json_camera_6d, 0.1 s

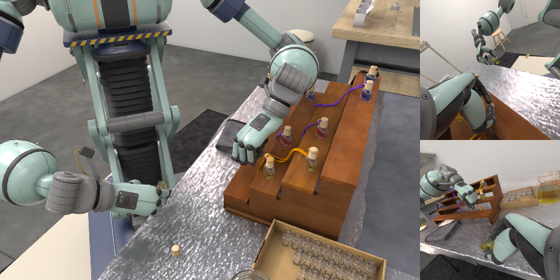R -115 117 784, 29 6 96, 93 21 -30, 4, tips 15 33 123, 17 61 125, 6 44 64, -10 42 57. L 93 56 817, 2 81 58, 79 -37 49, 0, tips 18 -35 106, 19 -54 108, 6 -44 67, -10 -41 60. Camera 609, -1 -81 -59
{"right": {"position": [-0.115, 0.117, 0.784], "rotation": [0.221, -0.975, -0.009, 0.931, 0.213, -0.295], "gripper": 0.004, "thumb": [0.015, 0.033, 0.123], "index": [0.017, 0.061, 0.125], "middle": [0.006, 0.044, 0.064], "ring": [-0.010, 0.042, 0.057]}, "left": {"position": [0.093, 0.056, 0.817], "rotation": [-0.615, -0.453, 0.645, 0.788, -0.370, 0.492], "gripper": 0.000, "thumb": [0.018, -0.035, 0.106], "index": [0.019, -0.054, 0.108], "middle": [0.006, -0.044, 0.067], "ring": [-0.010, -0.041, 0.060]}}

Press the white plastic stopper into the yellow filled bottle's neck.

{"right": {"position": [-0.115, 0.115, 0.782], "rotation": [0.220, -0.975, -0.010, 0.931, 0.213, -0.295], "gripper": 0.000, "thumb": [0.018, 0.054, 0.116], "index": [0.020, 0.039, 0.116], "middle": [0.006, 0.045, 0.063], "ring": [-0.010, 0.042, 0.057]}, "left": {"position": [0.092, 0.052, 0.815], "rotation": [-0.616, -0.454, 0.644, 0.788, -0.371, 0.492], "gripper": 0.000, "thumb": [0.018, -0.038, 0.105], "index": [0.020, -0.050, 0.106], "middle": [0.006, -0.045, 0.067], "ring": [-0.010, -0.041, 0.059]}}
